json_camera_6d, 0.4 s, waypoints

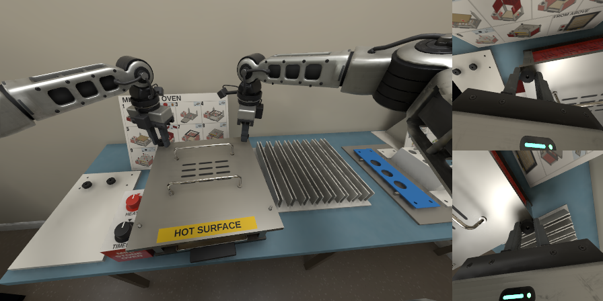R 65 -53 521, -1 74 67, 20 -66 73, 25. L -212 -29 492, 0 74 67, 96 20 -21, 32. Base. Head -8 42. Camera 1346, 0 -74 -67
{"right": {"position": [0.065, -0.053, 0.521], "rotation": [-0.979, -0.141, 0.146, 0.203, -0.656, 0.727], "gripper": 0.025}, "left": {"position": [-0.212, -0.029, 0.492], "rotation": [0.291, -0.645, 0.706, 0.957, 0.196, -0.215], "gripper": 0.032}, "base": [0.000, 0.000, 0.000], "head": [-0.140, 0.733]}

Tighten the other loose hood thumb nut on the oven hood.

{"right": {"position": [0.068, -0.054, 0.518], "rotation": [-0.952, 0.204, -0.227, -0.305, -0.635, 0.709], "gripper": 0.037}, "left": {"position": [-0.212, -0.028, 0.492], "rotation": [-0.217, -0.658, 0.721, 0.976, -0.145, 0.161], "gripper": 0.042}, "base": [0.000, 0.000, 0.000], "head": [-0.138, 0.730]}
